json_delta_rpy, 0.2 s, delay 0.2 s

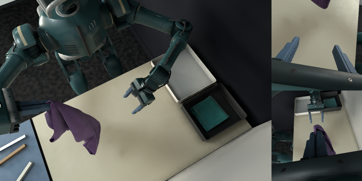R 457 -195 1284, 4 79 -62, 99 4 12, 3. L 463 60 974, -4 -62 -79, -100 2 3, 76. Base. Camera 747 -44 1807, -36 17 -92, 47 88 -2

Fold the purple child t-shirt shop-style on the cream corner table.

{"right": {"position": {"x": -3.2, "y": 5.2, "z": 0.8}, "rotation": {"roll": -2.2, "pitch": -5.1, "yaw": 2.9}, "grip": 0.00}, "left": {"position": {"x": -1.5, "y": 4.4, "z": -3.4}, "rotation": {"roll": -1.9, "pitch": 0.5, "yaw": -1.6}, "grip": 0.66}}
